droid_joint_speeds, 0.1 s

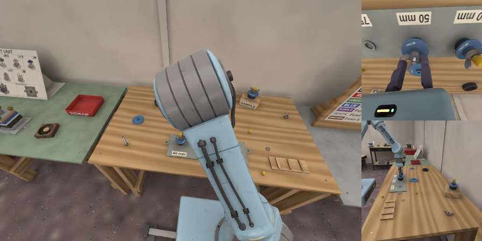R joints -62 33 -53 128 31 46 -45, 418 138 83, 0 0 -100, -19 98 0, 32. Torso joints 509. Base. Camera 17 194 653, 65 8 -76, 12 -99 0

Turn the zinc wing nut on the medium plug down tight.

[-0.28, 0.37, -0.59, -0.09, 0.30, 0.53, 1.46, 0.56, -0.007, 0.000, 0.000, 0.00]
